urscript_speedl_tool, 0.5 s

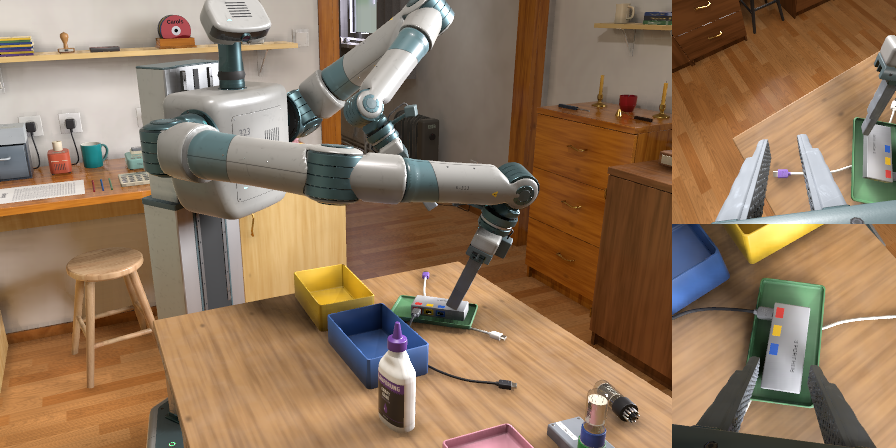R 234 568 1160, -35 93 14, 37 0 93, 56. L 203 432 1365, 57 81 -11, -8 -8 -99, 32. Camera 621, -1 33 94, 100 2 0

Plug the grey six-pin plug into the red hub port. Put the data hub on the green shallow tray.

speedl(in_tool([0.031, 0.001, -0.148, 0.00, 0.00, 0.00]), a=5) # right
rq_move(143) # right
speedl(in_tool([0.000, 0.000, 0.000, 0.00, 0.00, 0.00]), a=5) # left
rq_move(191) # left
